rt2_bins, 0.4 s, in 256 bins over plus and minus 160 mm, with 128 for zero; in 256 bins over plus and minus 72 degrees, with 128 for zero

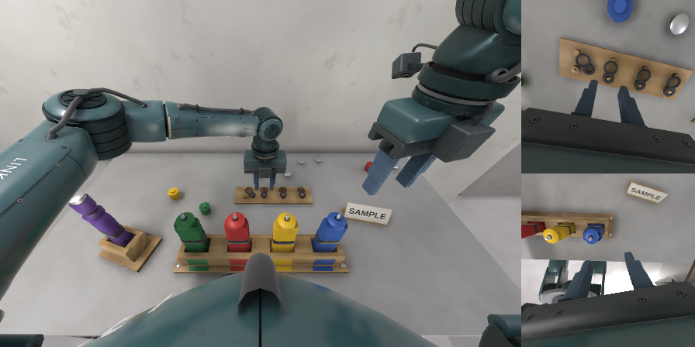R 300 -192 292, 0 0 -100, 26 -97 0, 51. L 490 -12 67, 0 0 -100, 0 -100 0, 33. Base. Head 0 45. Camera 111 0 498, 71 0 -71, 0 -100 0

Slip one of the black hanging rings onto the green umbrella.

0 128 128 128 128 128 128 138 128 127 123 128 128 128 178 128 128 128 128 128
